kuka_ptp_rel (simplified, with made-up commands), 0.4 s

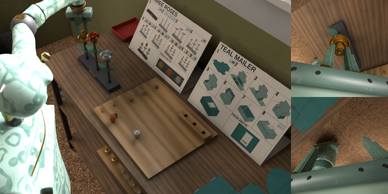R joints 95 57 -77 92 131 -124 77, 521 -356 225, 0 0 -100, 0 -100 0, 110. L joints 108 103 -96 62 122 -111 74, 237 765 184, 0 1 -100, 98 -20 0, 23. Torso joints 295. Base. Camera 312 -566 1127, 11 67 -73, 99 -17 -1

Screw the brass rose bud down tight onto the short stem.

R: PTP_REL {A1 0.05, A2 0.00, A3 -0.07, A4 0.00, A5 0.01, A6 0.03, A7 -0.01}
L: PTP_REL {A1 1.65, A2 -0.05, A3 -0.99, A4 -0.45, A5 -0.11, A6 -0.36, A7 -48.13}
L: GRIP(0.0)
